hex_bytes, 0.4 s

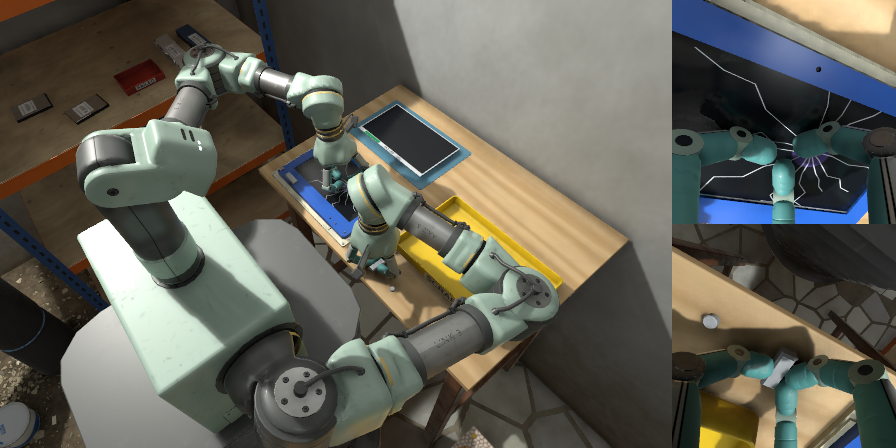R 20 823 475, 0 100 0, -61 0 79, 10, tips 0 -18 132, 4 8 131, -9 8 131. L -45 815 691, 11 99 -9, 99 -11 1, 14, tips 0 17 130, 11 -9 126, -12 -7 128. Base. Camera 1644, -6 82 58, 100 8 0

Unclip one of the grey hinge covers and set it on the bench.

7FB7FD814800800800DFB80073A85C83F87B8297A3862838800800800800800800D92800800800800800800800800800800800800
